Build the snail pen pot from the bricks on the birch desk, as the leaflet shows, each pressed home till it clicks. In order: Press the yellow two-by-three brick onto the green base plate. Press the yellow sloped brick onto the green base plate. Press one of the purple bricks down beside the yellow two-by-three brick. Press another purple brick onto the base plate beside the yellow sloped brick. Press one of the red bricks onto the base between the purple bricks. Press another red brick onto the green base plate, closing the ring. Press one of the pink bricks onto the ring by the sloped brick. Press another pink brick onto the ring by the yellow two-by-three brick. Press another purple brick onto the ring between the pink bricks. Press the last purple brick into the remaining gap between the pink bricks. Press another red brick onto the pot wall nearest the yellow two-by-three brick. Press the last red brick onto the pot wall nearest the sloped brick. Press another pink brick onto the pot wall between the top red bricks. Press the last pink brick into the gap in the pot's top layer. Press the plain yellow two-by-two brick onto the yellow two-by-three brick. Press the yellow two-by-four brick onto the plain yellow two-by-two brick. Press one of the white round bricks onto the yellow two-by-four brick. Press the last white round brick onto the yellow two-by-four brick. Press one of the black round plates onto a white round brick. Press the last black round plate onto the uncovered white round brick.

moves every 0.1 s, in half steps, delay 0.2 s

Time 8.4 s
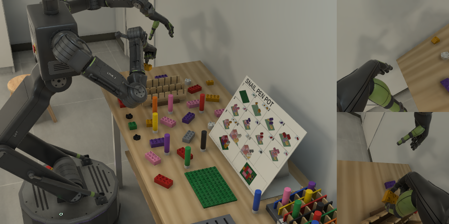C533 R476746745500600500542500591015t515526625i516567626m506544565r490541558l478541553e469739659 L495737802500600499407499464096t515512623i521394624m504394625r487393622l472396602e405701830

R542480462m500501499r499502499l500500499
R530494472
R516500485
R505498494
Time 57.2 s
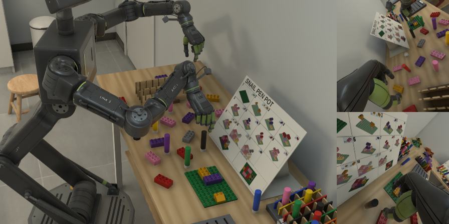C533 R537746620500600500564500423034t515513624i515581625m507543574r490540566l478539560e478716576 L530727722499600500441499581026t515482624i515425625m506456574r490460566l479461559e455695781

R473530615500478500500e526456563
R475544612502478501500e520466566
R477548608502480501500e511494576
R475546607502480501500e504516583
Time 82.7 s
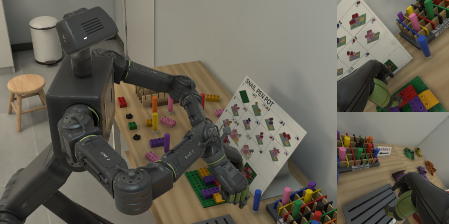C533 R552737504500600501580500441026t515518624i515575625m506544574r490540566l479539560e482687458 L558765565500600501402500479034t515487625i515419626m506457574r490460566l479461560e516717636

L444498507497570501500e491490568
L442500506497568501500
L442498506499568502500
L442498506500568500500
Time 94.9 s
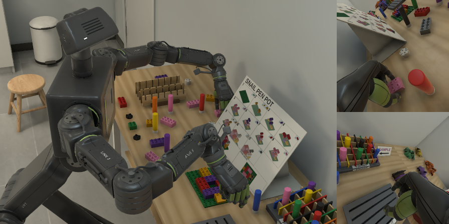C533 R552737504500600500580500441026t515518624i515575625m506544574r490540566l479539560e482688458 L563777688500600499469501595020t515478624i515429626m506457574r490460566l479461560e490709694

L499496497t500499499i500503499
Lt501494499i501507498m500500499r500499499l500500499
Lt501490498i501510497m500500497r500500497l501500497
Lt501488497i501511497
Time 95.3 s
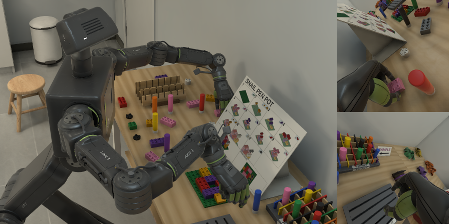C533 R552737504500600500580500441026t515518624i515575625m506544574r490540566l479539560e482688458 L563777688500600499469501595017t515477624i515433626m506457574r490460566l479461560e490709694

Lt501487497m500500497r500500497l501499497
Li502511497m500500497r500500497l501499497
Lt501488498m500500497r500500497
Li502512497m500500497r500500497l500500498
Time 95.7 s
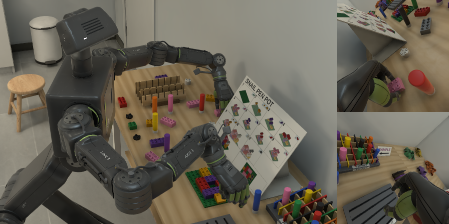C533 R552737504500600500580500441026t515518624i515575625m506544574r490540566l479539560e482688458 L563777688500600499469501595015t515475624i515434625m506457570r490460562l479461556e490709694

hold
L497496497m500500497r500499497l500500498
hold
Lm500500497l500499498
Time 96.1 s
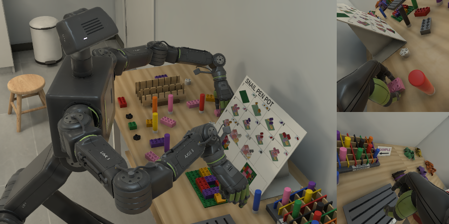C533 R552737504500600500580500441026t515518624i515575625m506544574r490540566l479539560e482688458 L563777688500600499469501595015t515475624i515434625m507457567r490460559l479460554e490709694

Lm500499498r499499499
hold
R498498499 L498482495
L498456490m500499499r500499499l500499499
L497424479e479460521
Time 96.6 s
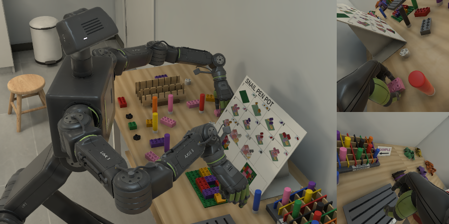C533 R552737504500600500580500441026t515518624i515575625m506544574r490540566l479539560e482688458 L563777688500600499469501595015t515475624i515434625m507456564r490459557l479459551e489709694

L493400462502500501500e473452525
L490388449e477454522
L490388445502500501500e486456516
L493386444
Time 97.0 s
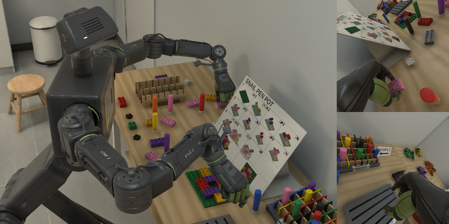C533 R552736504500600500580500441026t515518624i515575625m506544574r490540566l479539560e482687458 L562762683500600500469500595016t515475624i515434625m507455563r490458556l478458551e485701699

L493386444
L492388446502500501500
L492388446
L492404437e514464489
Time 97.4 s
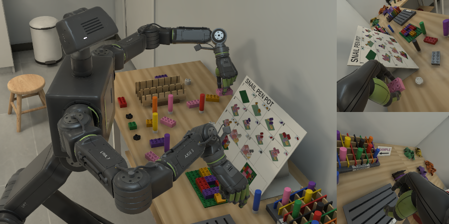C533 R552737504500600500580500441026t515518624i515575625m506544574r490540566l479539560e482687458 L561737671500600501469499595016t515475624i515434625m507455563r490458556l478458551e482693701

L489430418501502503500
L488470402
L488516393502500501500
L487546389504500502500
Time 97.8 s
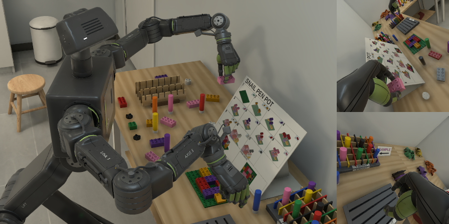C533 R552737504500600500580500441026t515518624i515575625m506544574r490540566l479539560e482688458 L559717657499600503469497595016t515475624i515434625m507455563r490458556l478458551e485685699

L487554390e530510478
L487554390503500499500e535504472
L487552390503500499500
L485552390502500501500
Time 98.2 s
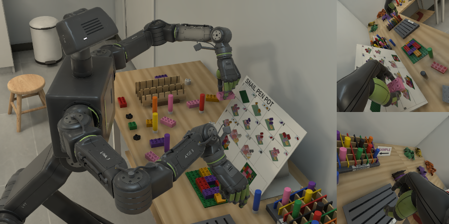C533 R552737504500600500580500441026t515518624i515575625m506544574r490540566l479539560e482687458 L557725633498600505470494595016t515475624i515434625m507455563r490458556l478458551e491687695

L487552390502500501500
L487554390
L487552390503500499500e549510437
L487552390e551510427
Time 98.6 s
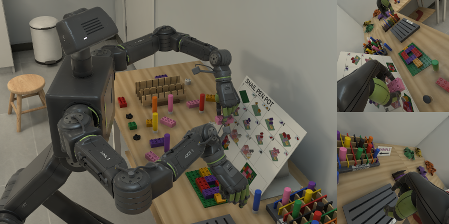C533 R552737504500600501580500441026t515518624i515575625m506544574r490540566l479539560e482688458 L554737609497600508470492595016t515475624i515434625m507455563r490458556l478458551e501689686

L488550393503500499500e547510421
L486552392502500501500
L487552390502500501500
L488550397
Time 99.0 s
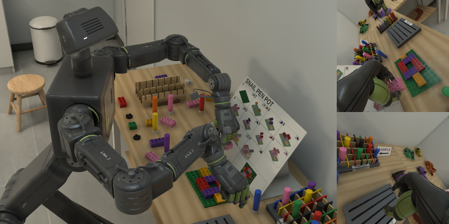C533 R552737504500600501580500441026t515518624i515575625m506544574r490540566l479539560e482688458 L552749585497599510470490595016t515475624i515434625m507455563r490458556l478458551e512692670

L489546409503500499500
L491540430
L493536453e506514452
L497524479e503506475
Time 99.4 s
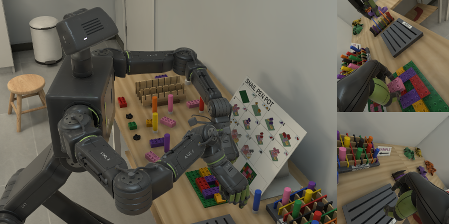C533 R552737504500600501580500441026t515518624i515575625m506544574r490540566l479539560e482688458 L549760562496599512470487595016t515475624i515434625m507455563r490458556l478458551e519697650

L499510493e501506489
Lt500488497i502511497r500499500e500506496
hold
hold
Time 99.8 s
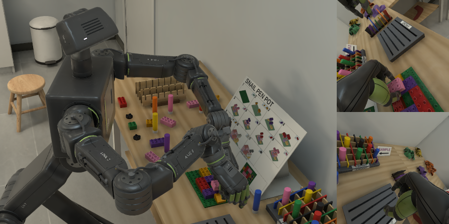C533 R552737504500600501580500441026t515518624i515575625m506544574r490540566l479539560e482687459 L548766555496599512470487595016t515475624i515434625m507455563r490458556l478458551e520700643

hold
L498496504
L499496506
hold
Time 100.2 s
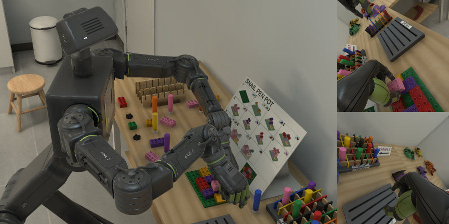C533 R552737504500600501580500441026t515518624i515575625m506544574r490540566l479539560e482687458 L548766555496599512470487595016t514475624i516433625m507455563r490457556l478458551e520700643

hold
hold
L499508502501492498500
L499514502500486496500
L497514501
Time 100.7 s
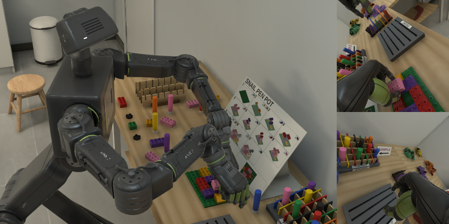C533 R552737504500600501580500441026t515518624i515575625m506544574r490540566l479539560e482687458 L549766555497599512470487595016t514475624i516433625m507455563r490457556l478458551e520700643

L498510504
L496506509
L494502513496500498500
L494502513486498496500t502488497i501511497
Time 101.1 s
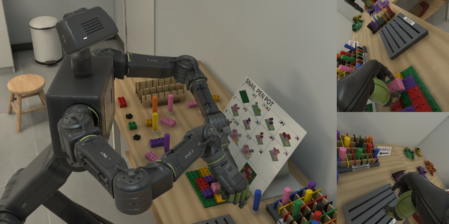C533 R552737504500600501580500441026t515518624i515575625m506544574r490540566l479539560e482687458 L549769555498599512464488593016t514475624i516434625m507455563r490457556l478458551e519701643

L497502512479500493500
L497502505485500495500
L499502502495500497500
hold
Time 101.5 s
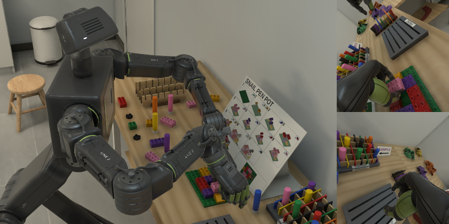C533 R552737504500600501580500441026t515518624i515575625m506544574r490540566l479539560e482687458 L548770557501600503464498593016t514475624i516433625m507455563r490457556l478458551e518703650

L498502499
hold
hold
L497500501t502491498i501508498
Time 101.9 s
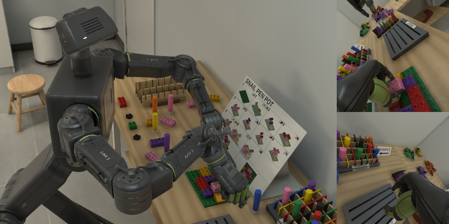C533 R552737504500600501580500441026t515518624i515575625m506544574r490540566l479539560e482687458 L548770557502600501464500593016t514475624i515434625m507455563r490457556l478458551e518704650

L497496501t500497500i500503500
L497494501t500501500i500499500
L497488501t500503500i500497500
L501472498t500505500i500495500
L507460494t501506500i500493500m500501505r500502503l500501503
L524472476499500502500t501503500m500502507r500502506
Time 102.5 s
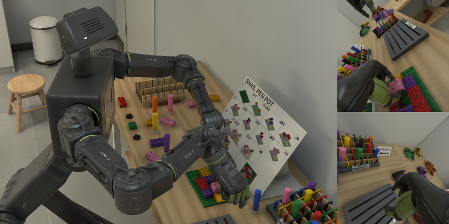C533 R552737504500600501580500441026t515518624i515575625m506544574r490540566l479539560e482687458 L548769557502600501464500593019t514477624i515432625m507455563r490457556l478458551e518703651

L537492462498500504500m500502507r500502506l501502506
L523508473m500500506r500500502l500501503
L505516494m500500505r500500502e501502487
L497524505r500500502l500500502e501508494
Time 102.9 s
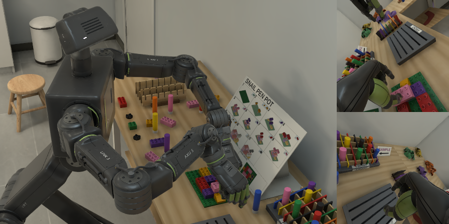C533 R552737504500600501580500441026t515518624i515575625m506544574r490540566l479539560e482687458 L553764552500600500464500593026t515482624i515425625m507457569r490459561l478460554e519702645

L497530505
L497534505r500500502
L497540505502500501500r500500502l501500502
L497540505t500501501
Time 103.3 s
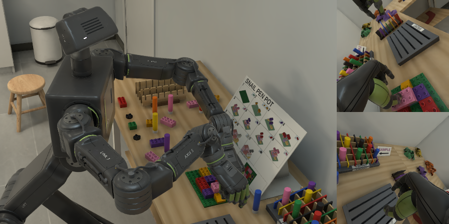C533 R551736504501600501580500441026t515518624i515575625m506544574r490540566l479539560e482687458 L554767550500600499464501593025t515481624i515425625m507457574r490459564l478460557e519703643

L497534505
L497514507
L495494506t500498502
L496480505
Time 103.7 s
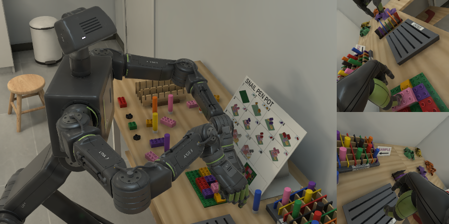C533 R551736504500600501580500441026t515518624i515575625m506544574r490540566l479539560e482687459 L554768550500600501464499593027t515483624i515425625m507457574r490459566l479461559e519704641

L496474505
L497480503
Lt500500499
hold
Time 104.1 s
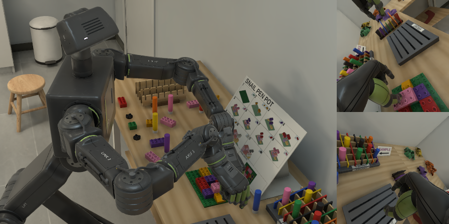C533 R552737504500600501580500441026t515518624i515575625m506544574r490540566l479539560e482687458 L554765551500600501464499593026t515482625i515425625m507457574r490459566l479461559e519702643

L499498502
R499498502500498500500 L497494503
R498490504500486500500 L497480503
R497480503500472500500 L499466502
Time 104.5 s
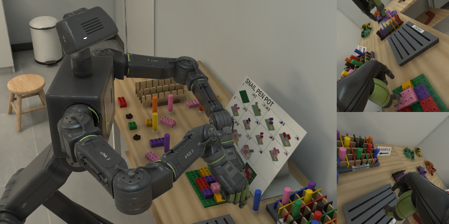C533 R552737504500600501580500441026t515518624i515575625m506544574r490540566l479539560e482687458 L554764551500600500464500593025t515481625i515425625m507457574r490459566l479461559e519702643

R497472501500458500500 L497464501
R500468500498448499500 L497470501e501478503
R499468502498448499500 L499482502e501486498
R499470502501456498500
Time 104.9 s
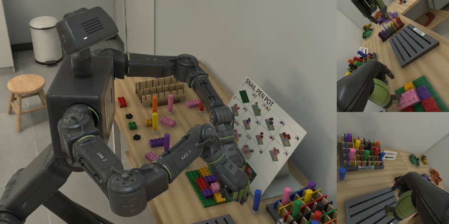C533 R552733504500600501591501458026t515518624i515575625m506544574r490540566l479539560e478687456 L554759551500600500464500593026t515482624i515425625m507457574r490459566l479461559e519699644

R499476502501466498500
R499486502500474500500
R499490502500486500500
hold
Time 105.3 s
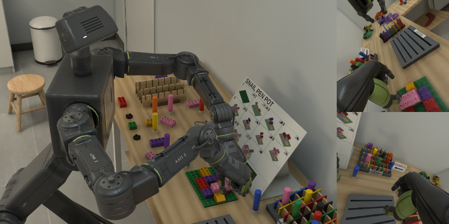C533 R552728504500600500600500490026t515518624i515575625m506544574r490540566l479539560e472686452 L554757551500600500464500593026t515482624i515425625m507457574r490459566l479461559e520697644

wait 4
R497498503
hold
hold
B500500501
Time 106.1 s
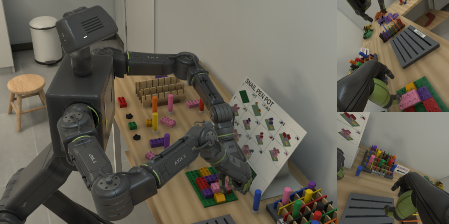C533 R552727504500600500600500496026t515518624i515575625m506544574r490540566l479539560e471686452 L554757551500600500464500593026t515482624i515425625m507457574r490459566l479461559e520697644

B497496509
B491489524
L496496500 B485482540
B481476553
R494496499 B478472562
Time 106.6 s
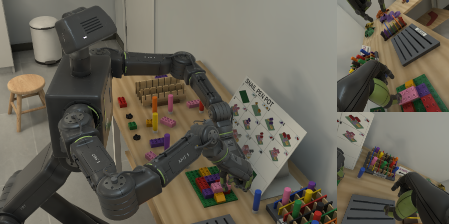C533 R553727508500600500600500501026t515518624i515575625m506544574r490540566l479539560e473686451 L553757554500600500459500591026t515482624i515425625m507457574r490459566l479461559e516697645

B476471566
B477471566
B479473561
B482477551
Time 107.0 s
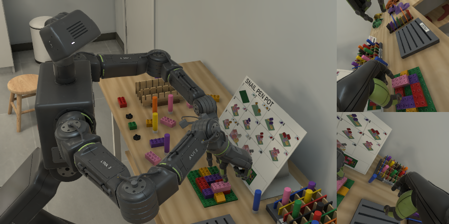C533 R554727519500600501598500520026t515518624i515575625m506544574r490540566l479539560e486686450 L545757565500600501443500582026t515482624i515425625m507457574r490459566l479461559e493697648

B487484537
B493491521
hold
hold
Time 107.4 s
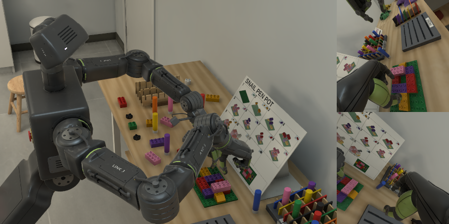C533 R554727529500600501594500534026t515518624i515575625m506544574r490540566l479539560e498686451 L539757573500600501432500573026t515482624i515425625m507457574r490459566l479461559e473697647

hold
hold
hold
hold
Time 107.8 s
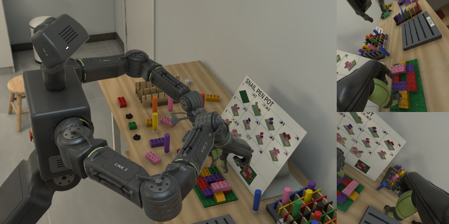C533 R554727530500600500594500534026t515518624i515575625m506544574r490540566l479539560e499686451 L539757574500600500431500573026t515482624i515425625m507457574r490459566l479461559e472697647

hold
hold
L496478522500494500500t500505500i500495500
L495456548500488500500t500517500i500483500
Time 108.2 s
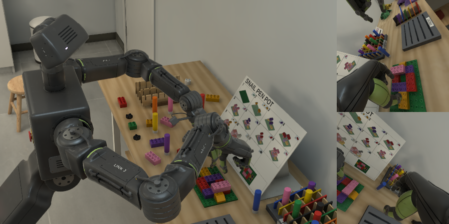C533 R554727529500600500594500534026t515518624i515575625m506544574r490540566l479539560e499686451 L539757573500600500432500573026t515482624i515425625m507457574r490459566l479461559e472697647

L496450582500480500500t500521500i500479500
L493456607500474500500
L492466622500470500500e448478564
L493478625500468500500e444482560
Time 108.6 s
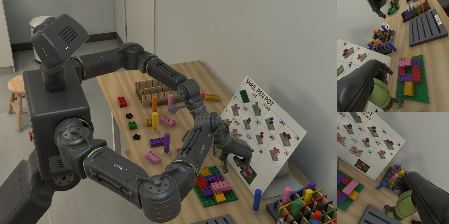C533 R554727529500600500594500534026t515518624i515575625m506544574r490540566l479539560e499686451 L538749587500600500423500564052t515499625i515406626m507457574r490459566l479461559e468693654

R498498499 L495482625500466500500e442486555
L494484627500466500500e443490548
L494488627500468500500e449494540
L493494626500468500500e451498535
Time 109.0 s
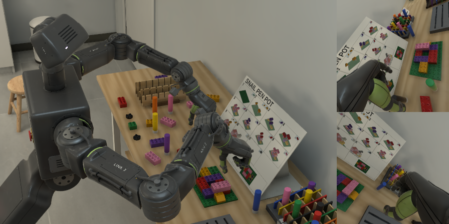C533 R554727529500600500594500534026t515518624i515575625m506544574r490540566l479539560e499686451 L538744614500600500410500543058t515503624i515403625m507457574r490459566l479461559e455689668

L494498627500468500500e456498528
L494502627502468501500
L494500627502468501500
L495500625500468500500
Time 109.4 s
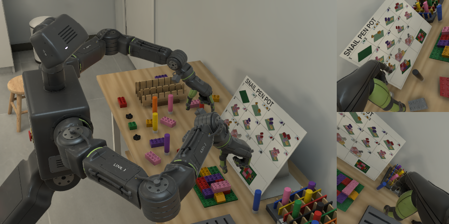C533 R554727529500600500594500534026t515518624i515575625m506544574r490540566l479539560e499686451 L537743642500600500402500520058t515503624i515403625m507457574r490459566l479461559e443688676

L494502627500466500500
L494502627500466500500e481500507
L494502627501468498500e491500505
L493506625503468499500e500502500
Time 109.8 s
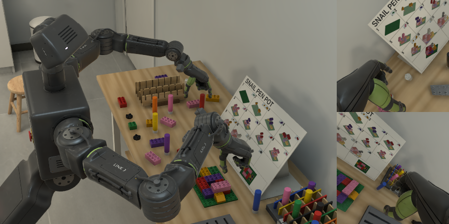C533 R554727529500600500594500534026t515518624i515575625m506544574r490540566l479539560e499686451 L536744670500600499400500495058t515503624i515403625m507457574r490459566l479461559e436690680

L494532614502470501500
L497556598500474500500
L497572578501478498500
L496576556503484499500
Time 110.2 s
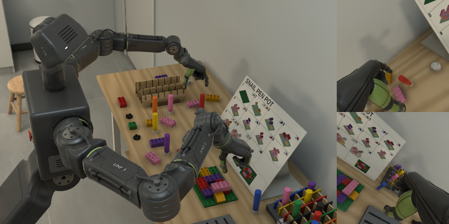C533 R554727529500600500594500534026t515518624i515575625m506544574r490540566l479539560e499686451 L535749697500600499404499472058t515503624i515403625m507457574r490459566l479461559e436691680

L498566532503492499500
L500550513501496498500
L498524504
L498506499
